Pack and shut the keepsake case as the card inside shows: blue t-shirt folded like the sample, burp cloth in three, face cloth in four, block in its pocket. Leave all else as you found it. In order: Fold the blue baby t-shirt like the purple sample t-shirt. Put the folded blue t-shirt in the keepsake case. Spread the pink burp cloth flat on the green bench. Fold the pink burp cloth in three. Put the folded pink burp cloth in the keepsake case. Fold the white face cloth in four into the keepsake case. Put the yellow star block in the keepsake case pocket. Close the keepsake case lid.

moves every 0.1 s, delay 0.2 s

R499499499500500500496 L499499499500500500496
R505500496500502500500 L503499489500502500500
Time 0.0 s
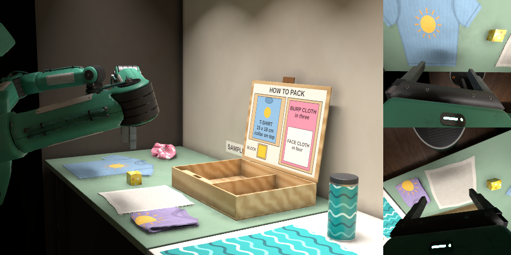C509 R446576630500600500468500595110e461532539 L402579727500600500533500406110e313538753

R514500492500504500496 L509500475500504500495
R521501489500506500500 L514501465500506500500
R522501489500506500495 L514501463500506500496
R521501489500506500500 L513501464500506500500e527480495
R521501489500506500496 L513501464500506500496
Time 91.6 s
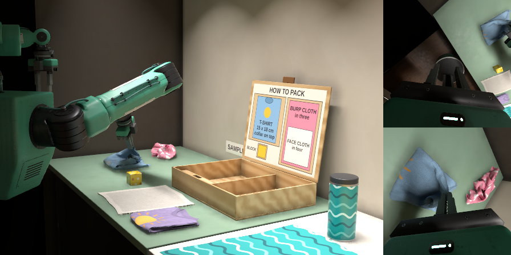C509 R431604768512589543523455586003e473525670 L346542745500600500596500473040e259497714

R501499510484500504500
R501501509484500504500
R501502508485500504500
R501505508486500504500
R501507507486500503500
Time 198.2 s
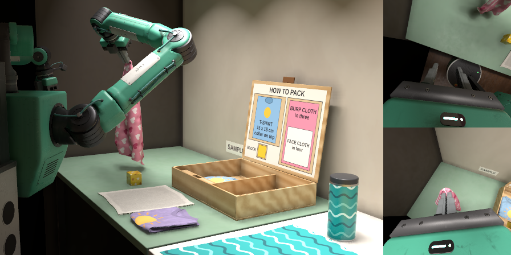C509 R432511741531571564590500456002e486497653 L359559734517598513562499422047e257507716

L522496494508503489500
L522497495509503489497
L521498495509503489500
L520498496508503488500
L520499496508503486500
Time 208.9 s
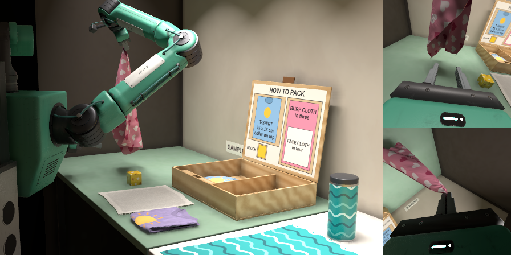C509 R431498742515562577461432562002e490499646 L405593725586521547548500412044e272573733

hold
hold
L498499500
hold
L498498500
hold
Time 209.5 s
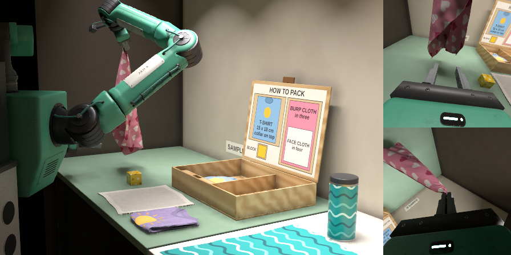C509 R432498742515562577461432562002e490499646 L405594726586521547548500412044e272573733

L499499499
hold
L504499498
L513497498500501499500
L519496498500502499500e518500503
L521496498501502499500e520500503
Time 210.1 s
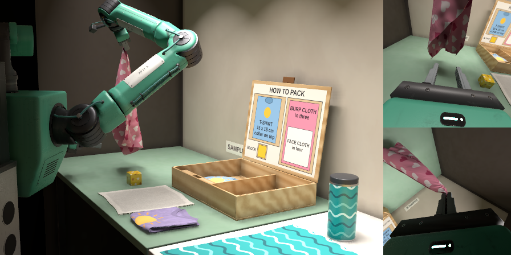C509 R431498742515562577461432562002e490499646 L405593726586521547548500412044e272573733

L520497499e518501503
R498498498 L518497499501501498500e516502502
L516497500501502498500
L515498502500502499500
L514499504500501499500
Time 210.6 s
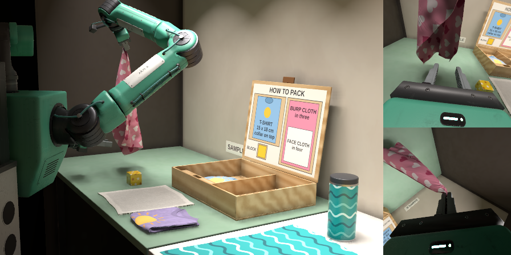C509 R432498742515562577461432562002e490499646 L416592725587519545546500411044e282574735

L513499505
L513500505
L512500506e511497501
L512500505500500500497
L512500505
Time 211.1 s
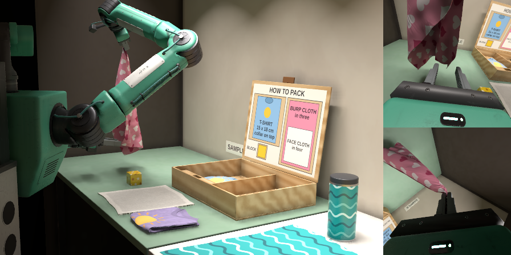C509 R431498742515562577461432562002e490499646 L425592728589517543544500410044e289575735

L511501505
L510502505
L507502504
L503500501
hold
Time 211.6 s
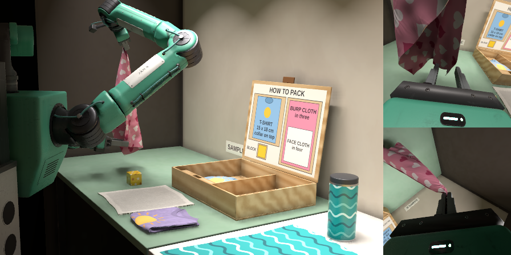C509 R431498742515562577461432562002e490499646 L432593731588517543544500410041e295575735

hold
hold
L499499499500501500460
hold
hold
hold
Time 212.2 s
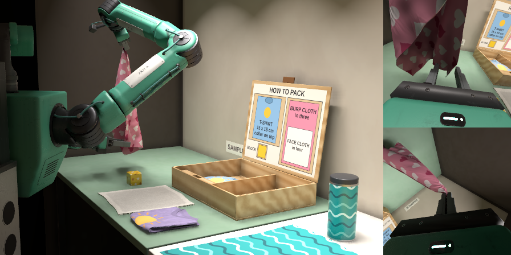C509 R431498742515562577461432562002e490499646 L433593731589518543543500410038e296575735

hold
hold
hold
hold
hold
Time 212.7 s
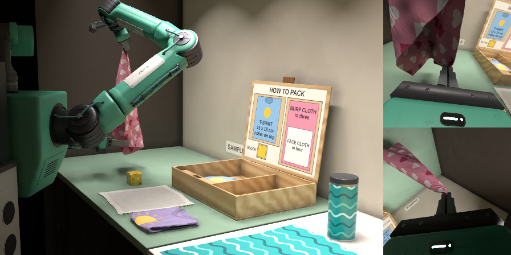C509 R431498742515562577461432562002e490499646 L433593731589518542543500410002e295575735

hold
hold
R503499500500502501500 L497497491501499500500
R508499500500504501500 L494495484500499500500e502498500
R510500500500505501500 L489494482499499502500e497490502
R511500500500505502500 L484494485498499505500e494482503
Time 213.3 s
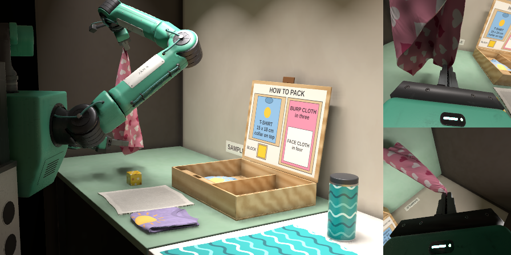C509 R432498742515562577461432562002e490499646 L433593731589518543543500410002e296575735

R511500500500505502500 L480495489497499507500e491478503
R512501500500506502500 L478494492496499507500e487474503
R513501500500506502500 L479492493496499508500e489471502
R513502500500506502500 L481491492496499508500e492471501
R514503500500507502500 L483491491496499509500
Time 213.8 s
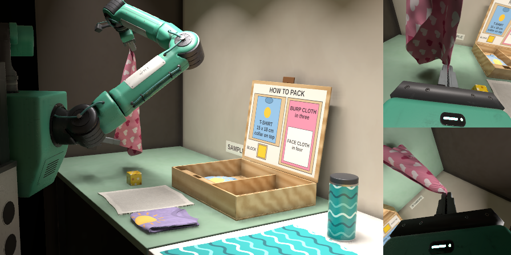C509 R439499742521563575471431566002e492500645 L424590723586527544545500411002e292566736

R515504499500508503500 L484491490495499509500
R514504499500508503500 L484489490495499509500
R514504499500508503500 L484487489495499510500
R513505499500508503500 L483486489495499510500
R513506498500508503500 L482486490494499510500
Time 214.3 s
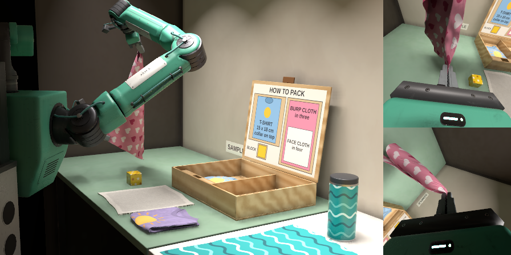C509 R448501743527564572484429569002e494502644 L415586719579544542547500412002e289549736

R512507497500508503500 L480485492494500511500e488464492
R512507496500509503500 L478484495494501511500e486464489
R512508495500509503500 L475483498495504512500
R511509495500509503500 L473482503495509512500
R511512496499509503500e502502498 L474481507496511513500
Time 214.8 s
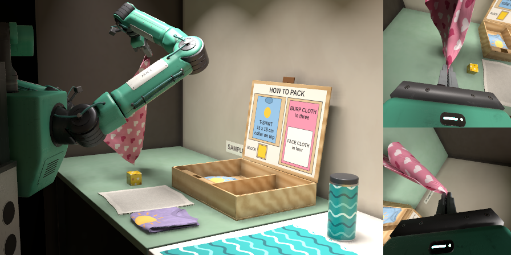C509 R455505742533566568498429570002e495504643 L406579715569562538548500412002e284530732

R511513496499509503500 L475481510497511513500
R509511495500507503500 L480485510498510511500
R506509496500505502500 L485489510499508509500
R505508497500505502500 L488490510500507508500
R505508496500505502500 L488490510500506507500
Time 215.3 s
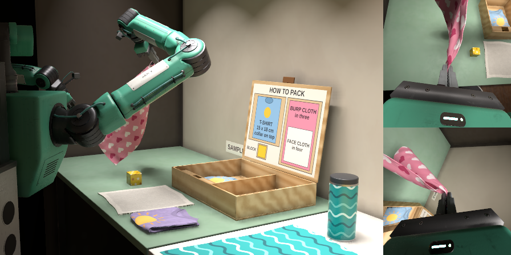C509 R462512740540569561515430570002e497506642 L392568719557580521530503405002e270520726

R504509496500504502500 L489490512501506507500
R504509496500504502500 L490491514502507507500
R504509496500505502500 L491491515501507507500
R504509496500505502500 L491490517501507508500
R505513495500506502500 L490488525503509509500
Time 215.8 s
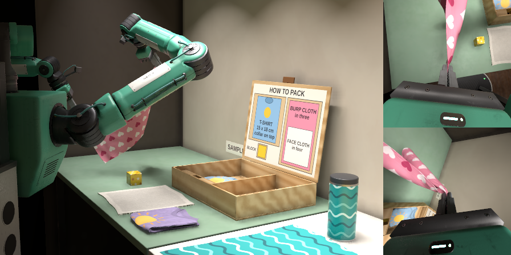C509 R465517739543570557524431568002e499509641 L386563726547587515517508402002e268519726

R506517494500508503500 L490486533505512511500e508495500
R505518494500509503500 L493487539506513511500e513497502
R504517493500509503500 L496488541507514509500e517500504
R502516493500509503500 L500490543507515508500e518501504
R500515492499509504500 L503491544508515507500e522501504
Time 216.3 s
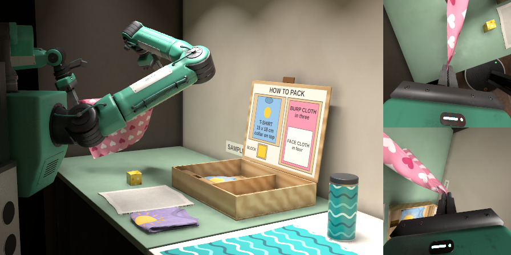C509 R469526736546573551536432564002e501512641 L382557741533593513496515401002e272518726

R499515492499509504500 L506492544509515505500e523503505
R498515492500508503500 L510493545510515504500e525504505
R497514491500508503500 L514494544510515503500e528505505
R497514491500508503500 L517495543510515502500e530506504
R496513492500508503500 L520495541511515500500e530508504
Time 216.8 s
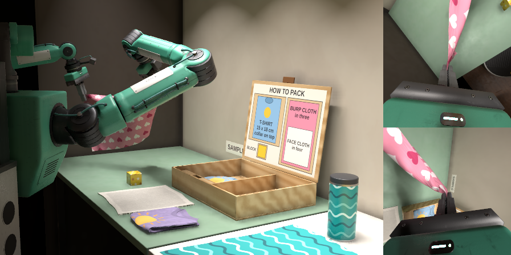C509 R469535733549576543550435557002e502514641 L385552766526595517466526410002e283519728

R494513491500507503500 L522496539511515499500e531510503
R493512491500507503500 L525498536510515498500e533511502
R494512492500507502500 L527498533510514497500
R493511492499506502500 L528499529509514497500
R493510492499506502500e499498503 L528500526509514496500
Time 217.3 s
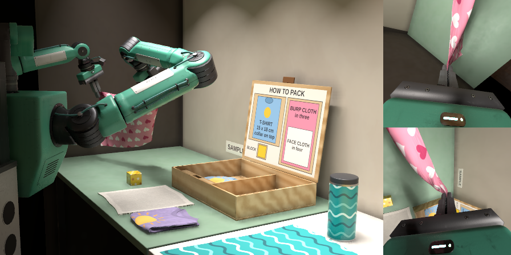C509 R467543728550579536562439549002e502515642 L396551788531591525442540429002e300523730

R493509492500505502500e499498502 L529501523508513495500
R493508492500505502500 L528501520507512495500
R493508493500505502500 L527501517506511495500
R494507495500504502500 L524501513505509495500
R495504496 L514501506503505497500
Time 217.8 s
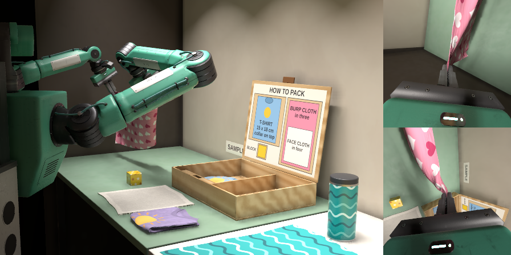C509 R465549725551581530568441543002e501515643 L411552801543586528430551449002e319529728

hold
hold
hold
hold
hold
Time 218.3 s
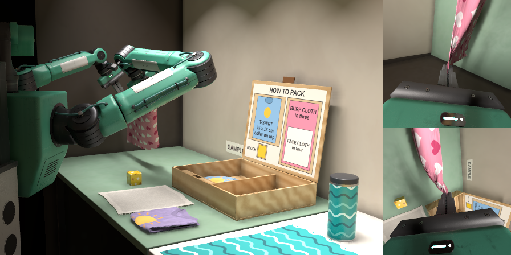C509 R463551723550582528571443540002e501515644 L419552806550582528428557460002e329532725

L499499497
L498499496
L498499497
hold
hold
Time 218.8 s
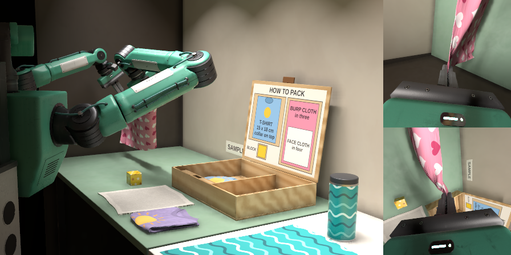C509 R463552723550582528572443540002e501515644 L419552806550582528428557460002e329532725

hold
hold
hold
hold
hold
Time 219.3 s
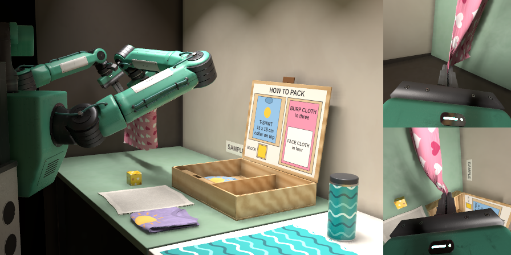C509 R463551723550582528571443540002e501515644 L419552806550582527428557460002e329532725

hold
hold
hold
hold
hold
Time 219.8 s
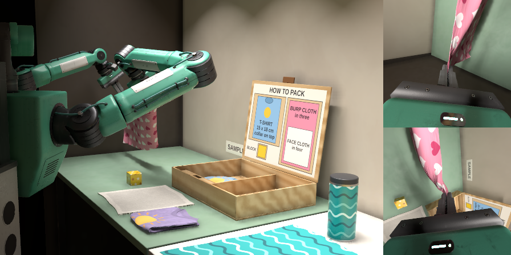C509 R463551723550582528571443540002e501515644 L419552806550582527428557460002e329532725

hold
hold
hold
hold
R499499499510517506500
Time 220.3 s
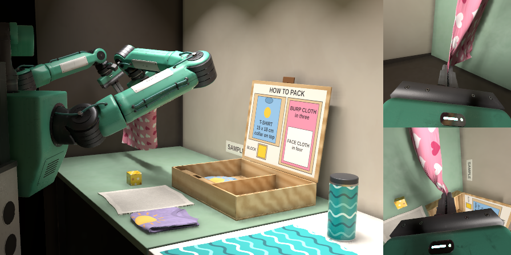C509 R463551723550582528571443540002e501515644 L419552806550582527428557460002e329532725

R499499499521533511500
R499499499524539512500e499499502
R499498499524539513500
R498498499524539513500
R499499499524539513500
